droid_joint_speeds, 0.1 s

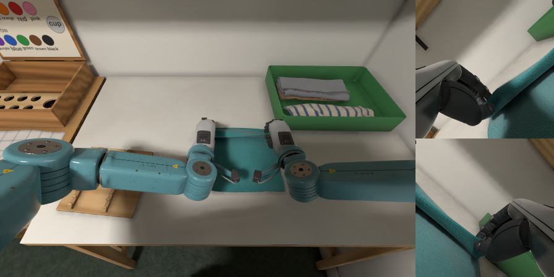R joints 73 46 -106 114 -23 -74 110, 559 -188 40, 60 -1 -80, 80 -2 60, 0, tips 18 43 122, 21 59 125, 4 55 124. L joints 70 14 -102 97 -17 -85 103, 562 0 39, 60 -1 -80, -80 2 -60, 3, tips 15 -42 122, 20 -60 126, 5 -60 126. Torso joints 252. Base. Head 0 52. Camera 166 0 520, 62 0 -78, 0 -100 0

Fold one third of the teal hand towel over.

[-0.03, 0.02, 0.00, 0.07, -0.03, -0.05, -0.01, 1.00, 0.000, 0.000, 0.000, 0.000, 0.000, 0.000, 0.000, 0.000, 0.000, -0.03, 0.01, 0.00, 0.07, -0.03, -0.06, -0.01, 1.00, 0.000, 0.000, 0.000, 0.000, 0.000, 0.000, 0.000, 0.000, 0.000, 0.000, 0.000, 0.000, 0.00, 0.00, 0.00]
